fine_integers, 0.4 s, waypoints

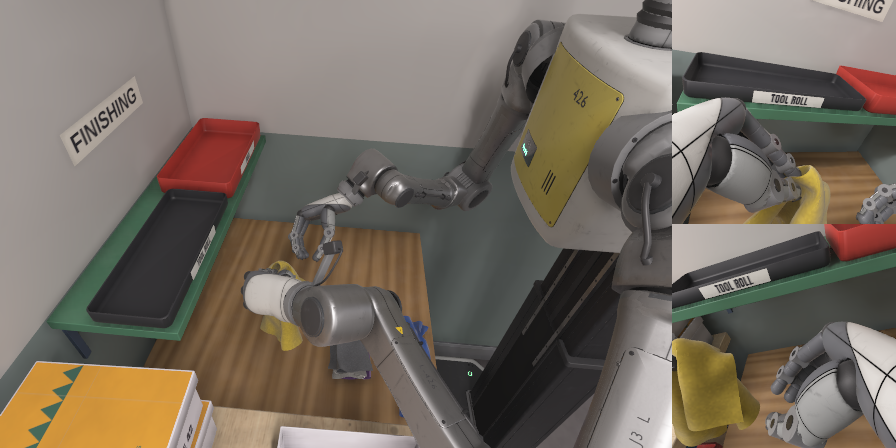R 517 -3 280, 8 75 -65, 97 -22 -13, 19, tips 16 34 134, 25 68 135, 6 69 135, -11 67 132. L 562 118 336, 4 -74 -67, -100 -6 0, 0, tips 17 -40 136, 24 -55 136, 7 -56 137, -11 -51 132. Base. Camera 437 574 885, 3 -75 -66, -100 -8 4
51662,-318,28001,-19225,-14528,-7585,1871,1581,3365,13372,2468,6804,13506,617,6908,13484,-1109,6744,13158,56224,11836,33595,17816,-16797,7889,0,1667,-4011,13574,2439,-5505,13592,736,-5558,13684,-1109,-5112,13168,0,0,0

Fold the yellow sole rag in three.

51895,1067,27105,-18561,-13320,-6320,1374,1604,3307,13373,2468,6733,13513,640,6726,13592,-1112,6734,13160,56221,11904,33535,17676,-16824,8035,0,1957,-6358,12740,2157,-4126,13006,616,-4668,13227,-1109,-5170,13158,9,0,0
